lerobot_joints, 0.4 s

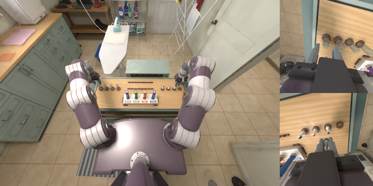R joints 20 50 23 67 0 40 -19, 522 -353 133, 1 -1 -100, 0 -100 1, 18. L joints 25 62 16 53 0 50 -25, 542 413 120, -1 0 -100, 0 -100 0, 46. Torso joints 849. Base. Head 0 60. Camera 10 0 858, 49 0 -87, 0 -100 0
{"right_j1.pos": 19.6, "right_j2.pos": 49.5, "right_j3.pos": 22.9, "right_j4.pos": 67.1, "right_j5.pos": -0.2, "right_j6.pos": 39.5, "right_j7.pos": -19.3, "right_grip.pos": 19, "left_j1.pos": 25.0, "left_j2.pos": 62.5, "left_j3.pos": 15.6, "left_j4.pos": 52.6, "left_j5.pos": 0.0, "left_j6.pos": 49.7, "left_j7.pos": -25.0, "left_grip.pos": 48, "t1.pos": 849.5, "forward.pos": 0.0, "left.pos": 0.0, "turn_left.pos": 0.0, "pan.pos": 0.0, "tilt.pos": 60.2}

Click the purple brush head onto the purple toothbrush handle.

{"right_j1.pos": 8.7, "right_j2.pos": 37.4, "right_j3.pos": 27.7, "right_j4.pos": 79.3, "right_j5.pos": 0.1, "right_j6.pos": 35.2, "right_j7.pos": -8.8, "right_grip.pos": 10, "left_j1.pos": 25.0, "left_j2.pos": 62.4, "left_j3.pos": 15.6, "left_j4.pos": 52.7, "left_j5.pos": 0.0, "left_j6.pos": 49.7, "left_j7.pos": -25.0, "left_grip.pos": 48, "t1.pos": 849.5, "forward.pos": 0.1, "left.pos": -0.1, "turn_left.pos": 0.0, "pan.pos": 0.1, "tilt.pos": 60.2}
